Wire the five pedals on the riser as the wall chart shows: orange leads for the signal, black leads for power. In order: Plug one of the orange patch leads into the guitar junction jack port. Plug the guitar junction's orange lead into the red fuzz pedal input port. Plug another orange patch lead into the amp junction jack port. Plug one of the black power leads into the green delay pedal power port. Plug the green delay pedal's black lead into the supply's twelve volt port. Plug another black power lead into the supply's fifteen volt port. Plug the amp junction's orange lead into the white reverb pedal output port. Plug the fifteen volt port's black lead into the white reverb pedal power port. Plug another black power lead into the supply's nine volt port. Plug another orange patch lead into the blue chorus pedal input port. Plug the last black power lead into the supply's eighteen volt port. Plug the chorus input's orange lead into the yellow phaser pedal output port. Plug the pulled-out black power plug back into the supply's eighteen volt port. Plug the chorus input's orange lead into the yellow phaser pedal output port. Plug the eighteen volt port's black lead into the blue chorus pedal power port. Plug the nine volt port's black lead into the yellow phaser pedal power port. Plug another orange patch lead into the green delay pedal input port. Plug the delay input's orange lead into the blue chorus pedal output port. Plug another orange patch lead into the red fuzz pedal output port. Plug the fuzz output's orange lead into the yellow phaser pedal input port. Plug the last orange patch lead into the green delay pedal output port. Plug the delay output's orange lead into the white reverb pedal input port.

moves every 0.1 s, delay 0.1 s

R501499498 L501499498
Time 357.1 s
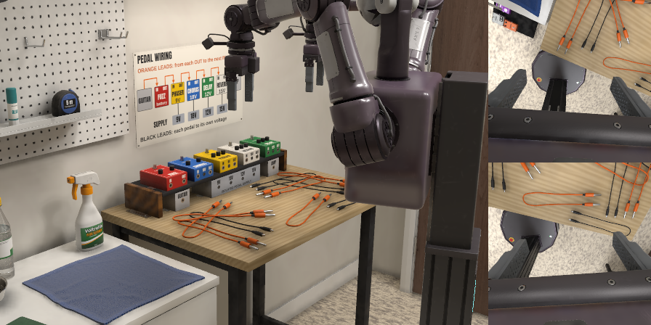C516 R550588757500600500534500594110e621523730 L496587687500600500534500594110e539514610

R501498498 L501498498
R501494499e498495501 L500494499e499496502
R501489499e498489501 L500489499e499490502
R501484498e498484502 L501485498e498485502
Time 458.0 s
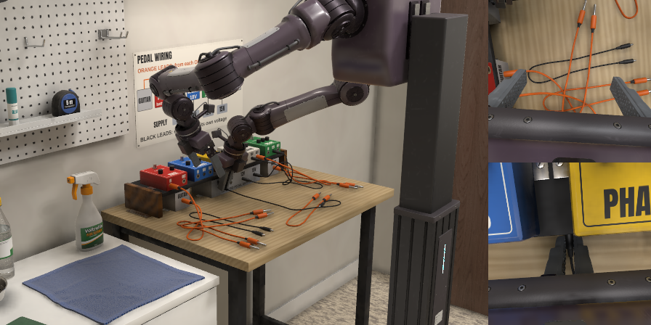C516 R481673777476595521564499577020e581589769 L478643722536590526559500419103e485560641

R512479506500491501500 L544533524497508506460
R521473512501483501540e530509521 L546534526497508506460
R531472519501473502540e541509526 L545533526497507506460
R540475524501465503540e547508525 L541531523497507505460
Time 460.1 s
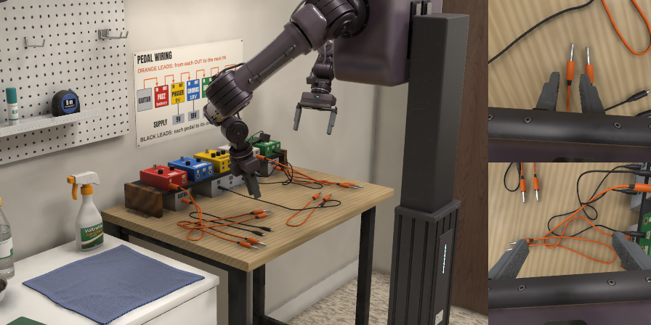C516 R555637820479588458411500546110e635561818 L507666739528595513544500410025e490574660

hold
R500499498 L500500498
R500499497 L499500497
hold
R500499498
hold
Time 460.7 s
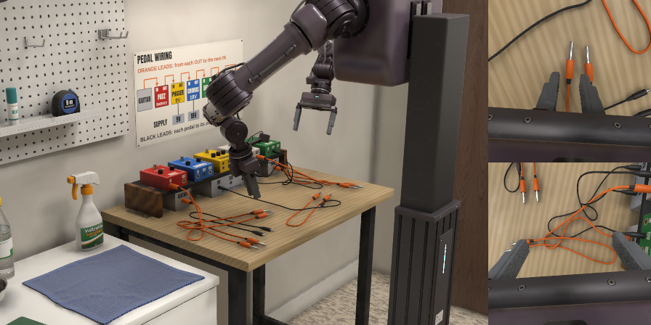C516 R555637819479588459411500546110e635561818 L507666738528595513544500410025e490574659

hold
L503509500
L504518500500499501500
L504524500
L503526500
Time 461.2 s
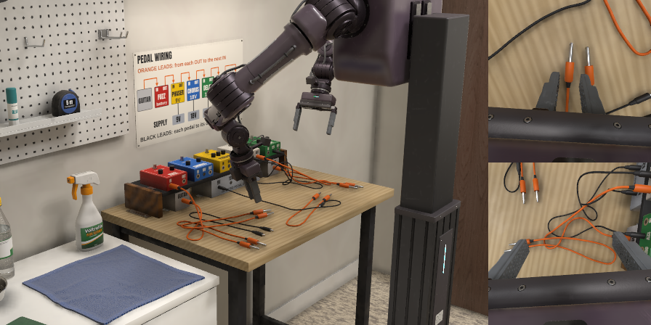C516 R555637819479588459411500546110e635561818 L508672739528595513544500410025e492577661

L503521500
L501513499
L499505499
hold
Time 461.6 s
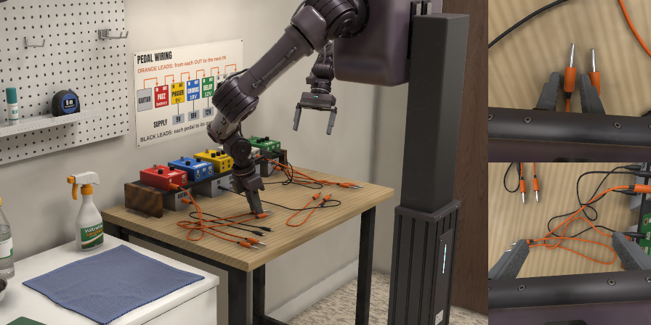C516 R555637820479588459411500546110e635561818 L508680739527595513544500410025e494579663

hold
L500499499500500500474
hold
hold
hold
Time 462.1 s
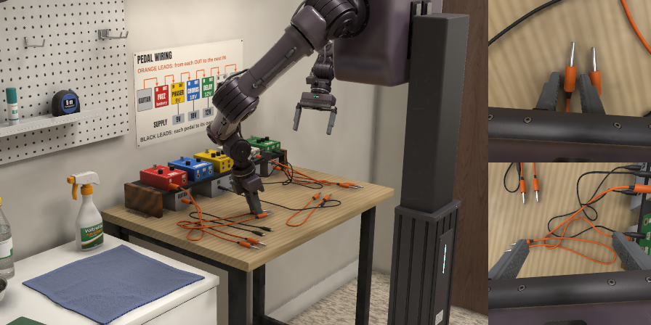C516 R555637819479588459411500546110e635561818 L508680739527595513544500410014e494579663

hold
hold
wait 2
L500494499500498500500
L497487500500494500500
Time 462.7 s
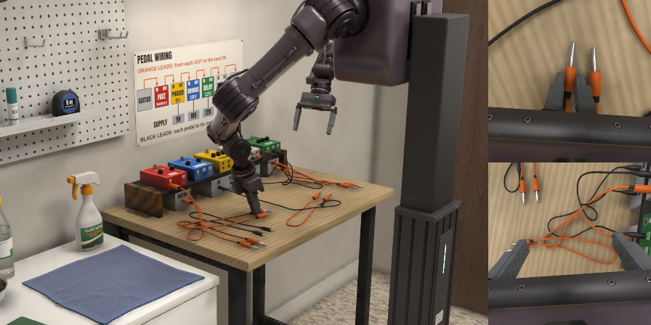C516 R555637819479588459411500546110e635561818 L508680739527595513545500411013e494579663

L491480503500484500500
L486476506500473500500
L480476509500463500500
L475478511500456500500
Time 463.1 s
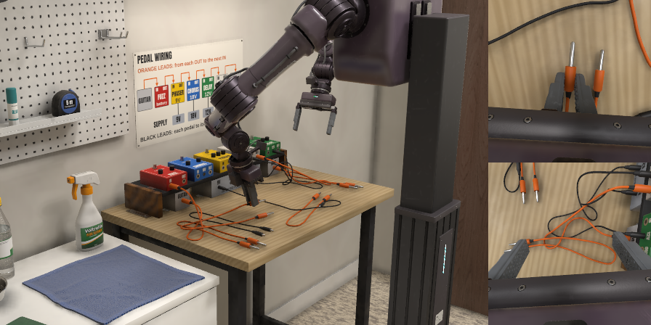C516 R555637819479588458411500546110e635561818 L503671742522595521570500429013e493577656

L473480511500452500500
L473482510501452501500
L473482510500452501500
L473482509500452500500
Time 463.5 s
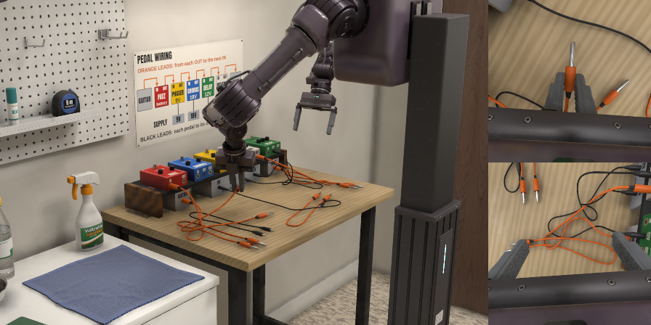C516 R555637819479588459411500546110e635561818 L491662747501595530600500494013e496579652

L473483509500453500500
L474486508500454500500e506509519
L476495508500460500500
L479503508500469500500
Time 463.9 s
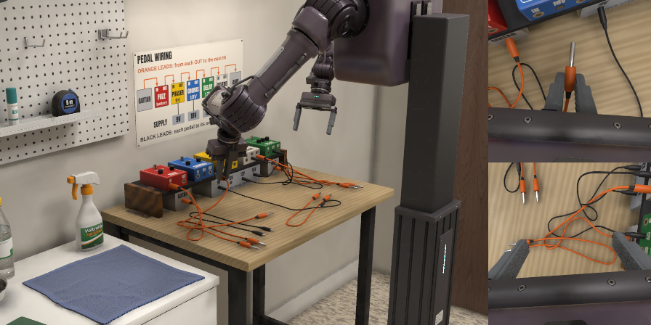C516 R555637819479588459411500546110e635561818 L479656751482595524579500561013e499584658

L487508505500482500500
L494508502500493501500
L498505499501498501500
L500501499
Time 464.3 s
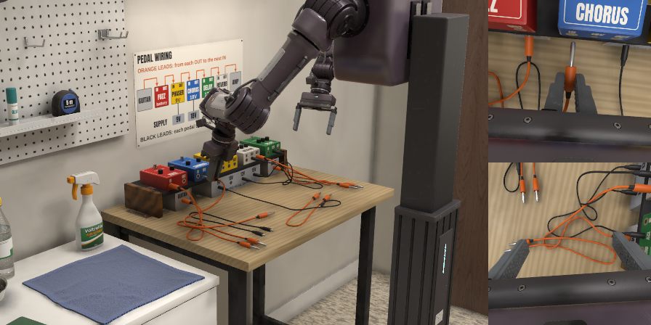C516 R555637820479588458411500546110e635561818 L474659754476595518563501578013e501585662

hold
L500499499500500500500
hold
L499499500500500499500
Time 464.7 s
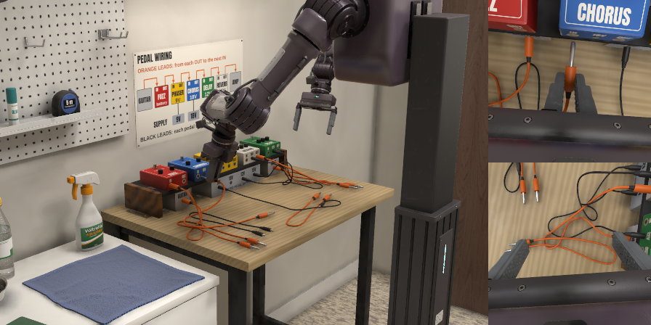C516 R555637819479588459411500546110e635561818 L474659753476595519563500578013e501585662

L497499501
L495499502
L493499504
L492499505
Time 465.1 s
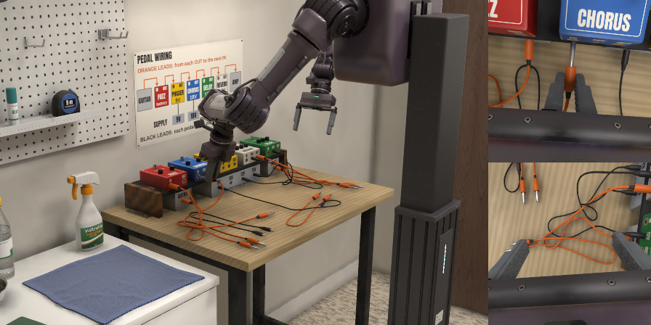C516 R555637819479588459411500546110e635561818 L472659755477595519563500578013e500585664

L492499506
L492498505
L492498506
L492498506
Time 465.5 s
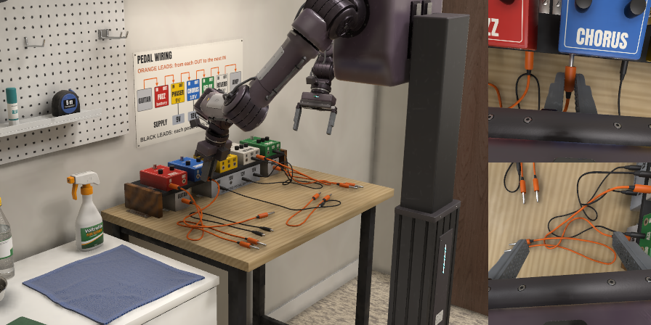C516 R555637819479588459411500546110e635561818 L469659757477596518563500578013e499584668

L491498506
L490498507
L490498508
L490498508
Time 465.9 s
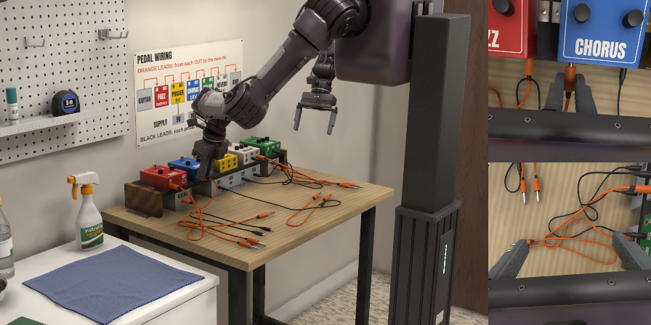C516 R555637819478588459411500546110e635561818 L467659759478596518563500578013e499584671

L490498507
hold
hold
L494498504
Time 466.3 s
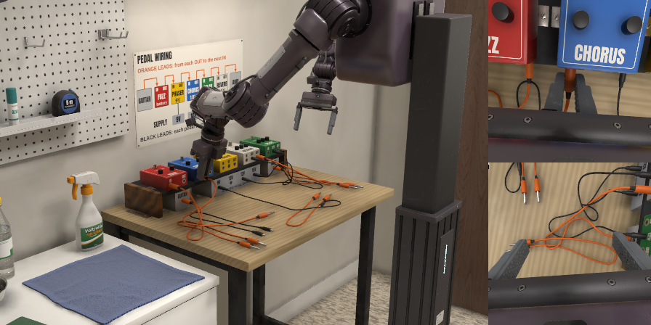C516 R555637819478588459411500546110e634561818 L466659759478596517563501577013e499583672

L497498501
L500499499
L502499498
L502499497
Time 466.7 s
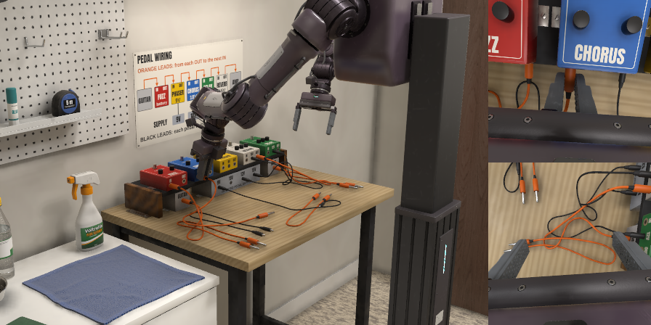C516 R554637820479588458411500546110e634561818 L466659759477596518563500578013e499584670

hold
hold
R501499498
L501499498
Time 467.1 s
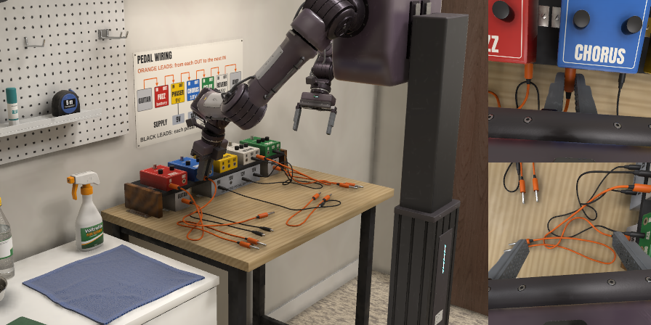C516 R555637820479588458411500546110e635561818 L466659759477595519563500578013e499584669

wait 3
L501499498500500500510
L501499498500500500507
hold
hold
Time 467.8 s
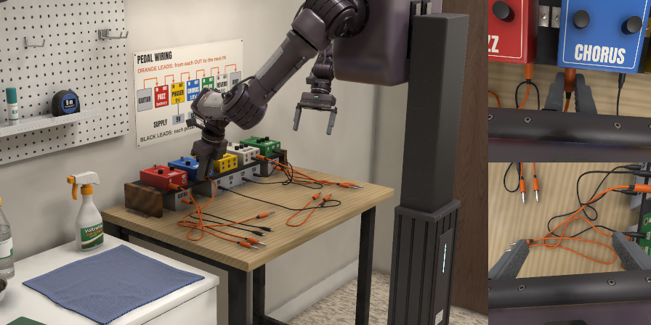C516 R555637820479588458411500546110e635561818 L466659759477595519563500578013e499584669

hold
hold
L500499498
L501495498
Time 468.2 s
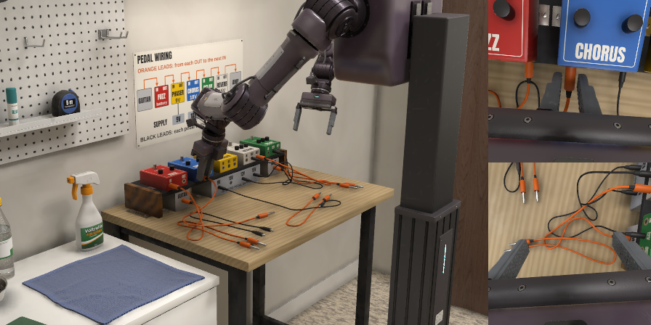C516 R555637820479588459411500546110e635561818 L466659759477595519563500578020e499584669

L503490497500501500500
L507485493500509500500
L511482488500518500503
L515486483500528500500
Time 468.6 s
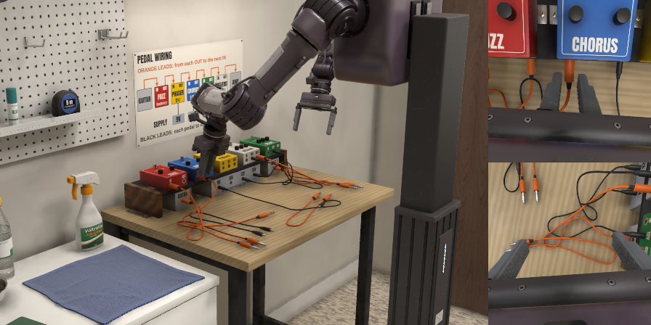C516 R555637820479588458411500546110e635561818 L469653756480595522573500568020e498583664

L520494479500538500500
L523502477500543499500
L524506476500544499500
L525507475500545500500
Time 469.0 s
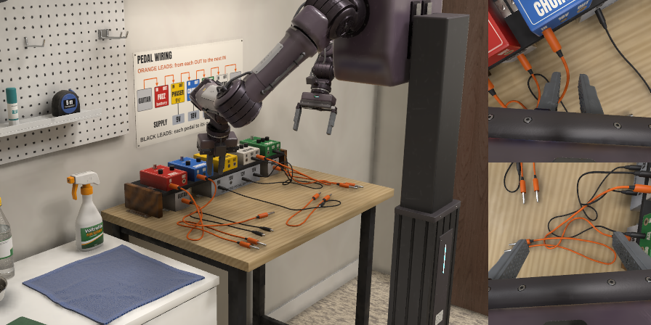C516 R555637819479588459411500546110e635561818 L479653747497595530599500512023e495578652

L525508474501545500500
L524508474501545499500
L524508473500545500500
L524508473500545500500
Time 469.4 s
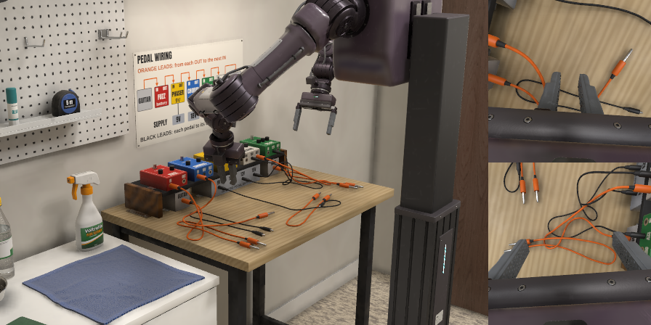C516 R555637819479588459411500546110e635561818 L490657736517595525584500445023e492573647

L524509472500545500500
L523509472500545500500
L523508471500545500500
L523508472500546499500e491492512
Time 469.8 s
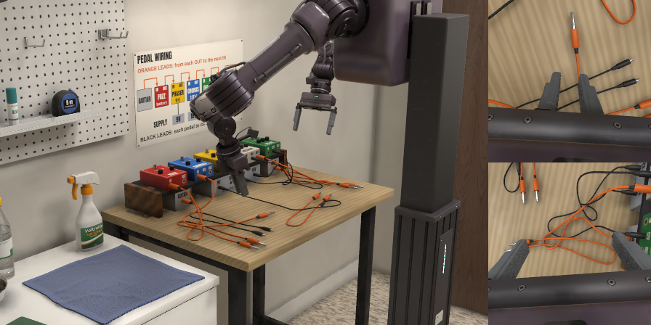C516 R555637819479588459411500546110e635561818 L500661723529595509529500404023e490571648

L522508472500545499500e488489515
L519508473500543500500e489489514
L518508474500540500500e490489515
L514505480500531500500e492492513
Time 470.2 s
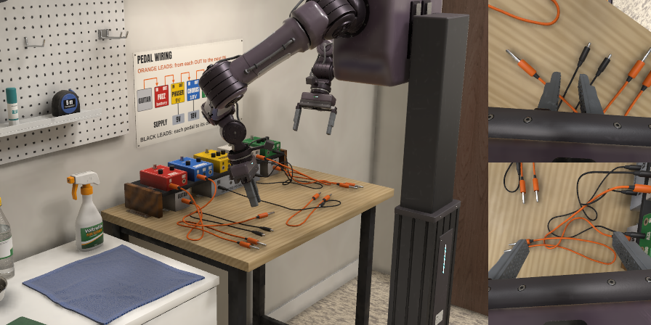C516 R555637820479588459411500546110e635561818 L509665711529595488463500407023e486566654

L509503487500521500500e496497508
L505502492500511500500
hold
hold
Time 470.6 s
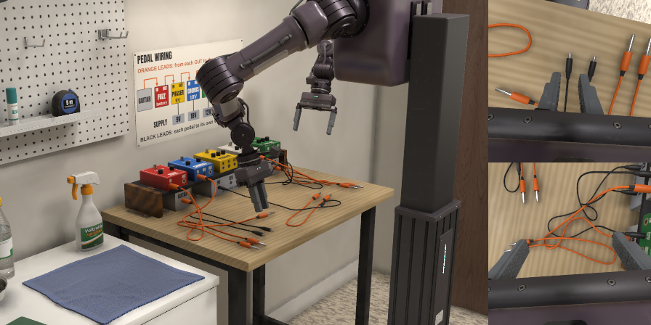C516 R555637819479588459411500546110e635561818 L512666708526595483445500416023e485566655

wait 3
L500499500
hold
hold
L500500499
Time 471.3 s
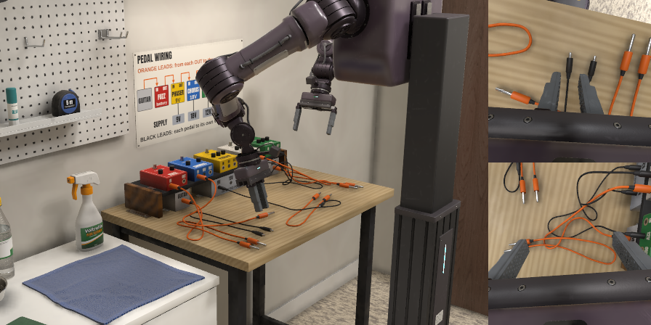C516 R555637819479588459411500546110e635561818 L511666708526595483445500416023e485566656

hold
L501500499
L503507498
L505516496
L506523495
L506527495501501500500
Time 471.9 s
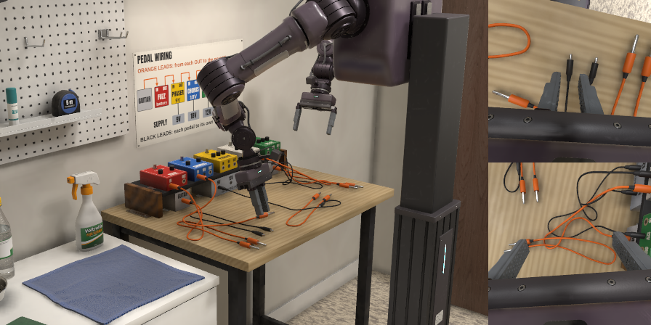C516 R555637819479588459411500546110e635561818 L513671707526595483445500416023e486568657

L504523496
L502516498
L500507500
L500502499
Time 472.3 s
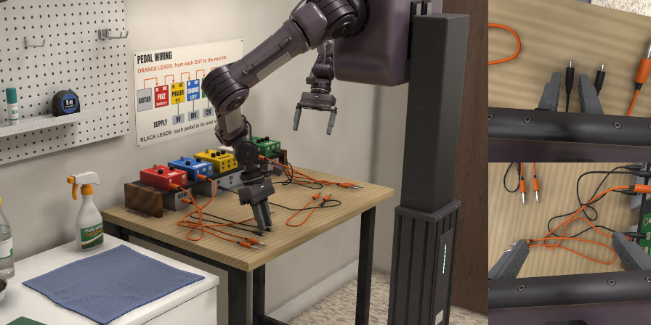C516 R555637819479588459411500546110e635561818 L514680706526595483445500417023e488571658

hold
L501499498500500500477
hold
hold
hold
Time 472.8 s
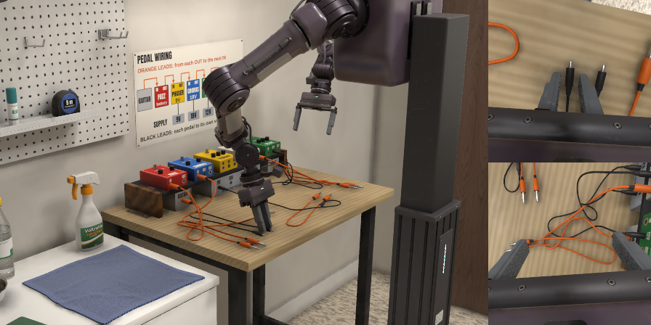C516 R555637819479588459411500546110e635561818 L514680706526595483445500417022e488571658

hold
hold
hold
hold
L500494501500498500500
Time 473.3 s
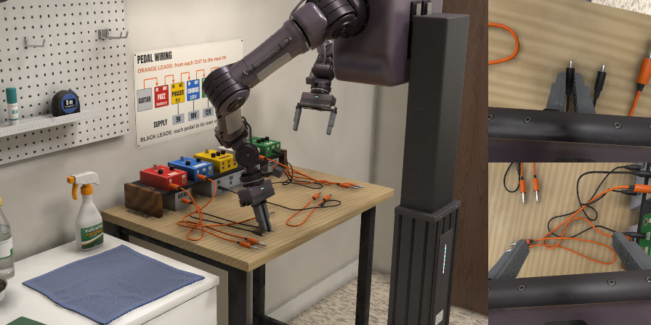C516 R555637819479588459411500546110e635561818 L514680706526595483445500417010e488571658

L500488504500494500500
L498481512500484500500
L497477521500474500500
L496479530500464500500
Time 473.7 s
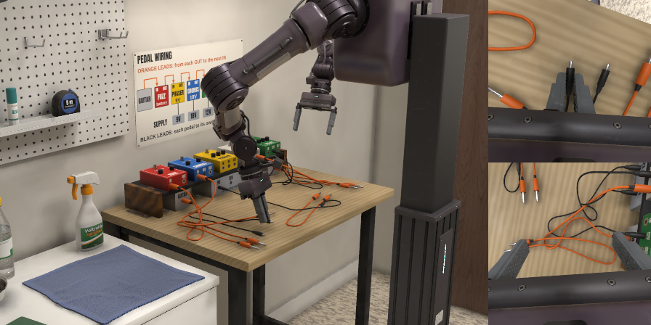C516 R555637819479588459411500546110e635561818 L513672712529595490466500406010e487570655

L495484536500456500500
L494488540500453499500
L493490542500452499500
L491493543500452500500
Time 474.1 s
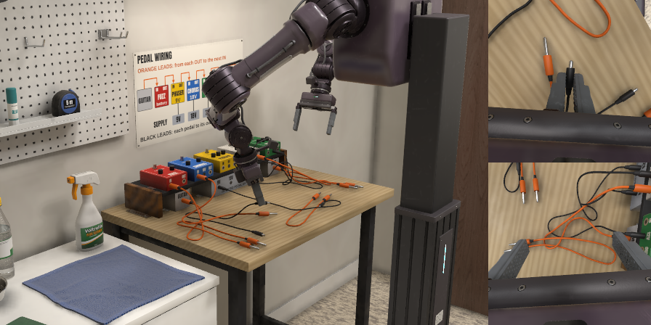C516 R555637819479588459411500546110e635561818 L510667730530595511535500406010e489572654

L490496544501452500500
L490498545501452500500
L489499544500452500500
L489500544500452500500
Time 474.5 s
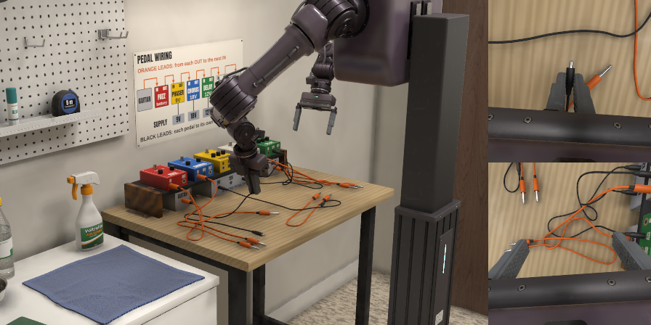C516 R555637819479588459411500546110e635561818 L506666750515595528589499455010e494579658

L489501544501452500500
L488501544501452501500e518516532
L488500542500453501500
L488501541500454501500
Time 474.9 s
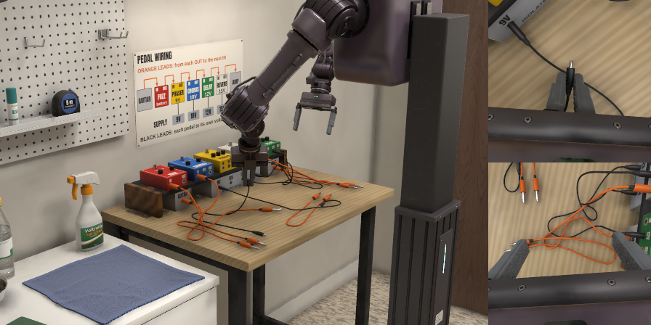C516 R555637820479588459411500546110e635561818 L500666770492595531596500527010e503586671

L489505539501455501500
L490510532501464501500
L490515524500474501500
L492514514500485501500
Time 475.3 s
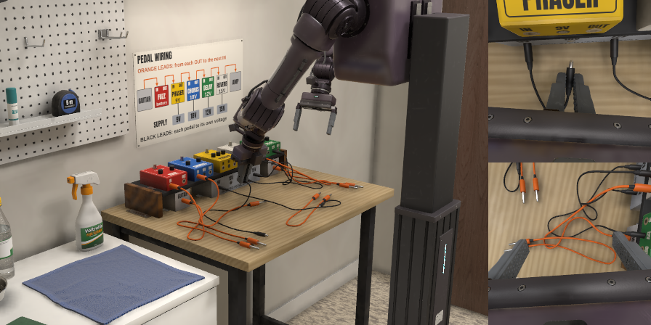C516 R555637820479588458411500546110e635561818 L495671785476595521567500574010e513589690

L496510506501495501500
L498505501
hold
hold
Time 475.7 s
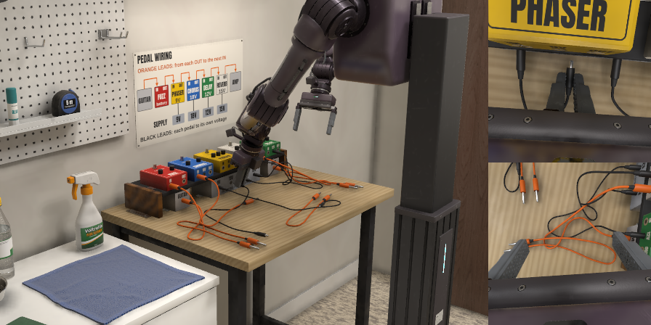C516 R555637819479588459411500546110e635561818 L494674787474594521563500577010e514588693

hold
L498498499500499499500
L497498499
L497499499
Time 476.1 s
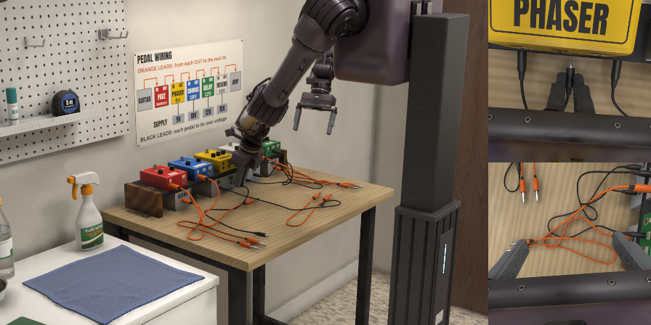C516 R555637820479588458411500546110e635561818 L493674787475595521563500578010e514588693

L498499500500500500500
L498498501
L497498502
L495499502
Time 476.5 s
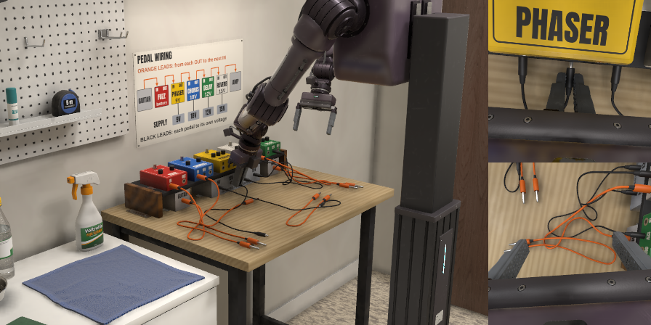C516 R555637820479588459411500546110e635561818 L492674788475595520563500578010e514587695

L494498503
L493498504
L492498505
L491498506
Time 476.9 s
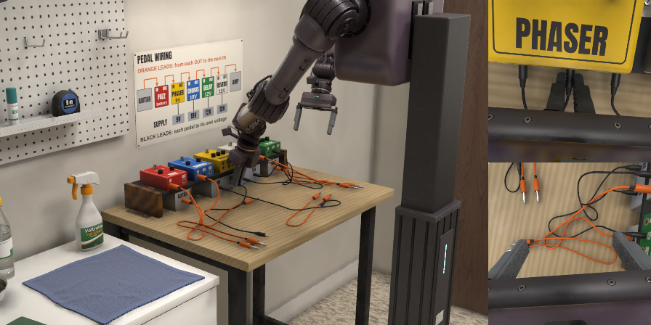C516 R555637819478588459411500546110e635561818 L492674789476595519563500578010e514586697

L490498507
L490498507
L490498507
hold
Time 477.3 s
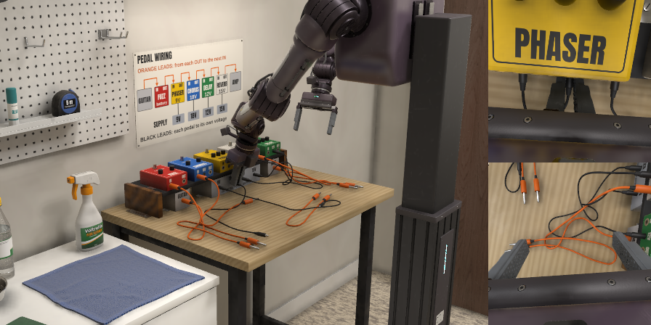C516 R555637819478588459411500546110e634561818 L491674790476595519563501578010e515586699

hold
L495498503
L497499501
L500499499
L501499498
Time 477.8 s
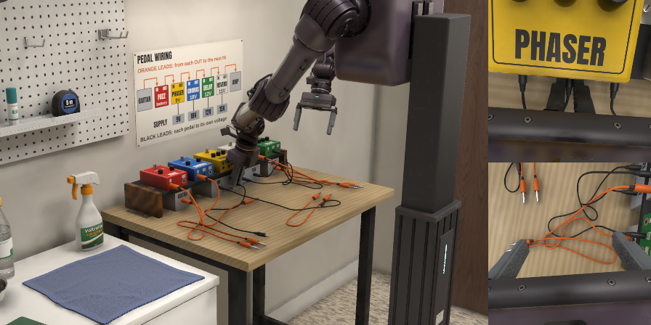C516 R555637820479588458411500546110e634561818 L491674790476595520563500578010e514586697

L501499497
hold
L501499498
hold
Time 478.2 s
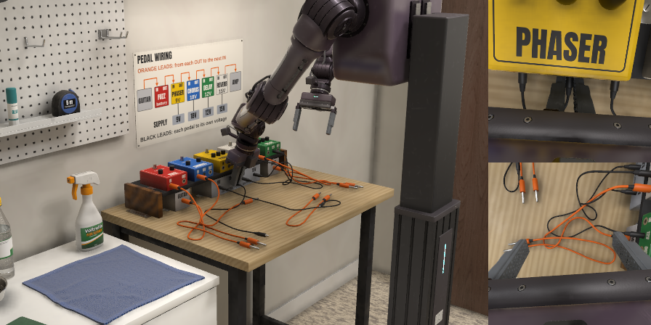C516 R555637820479588458411500546110e635561818 L491674790475595520563500578010e514587696

L501499498500500500510
L501499498500500500508
hold
hold
hold
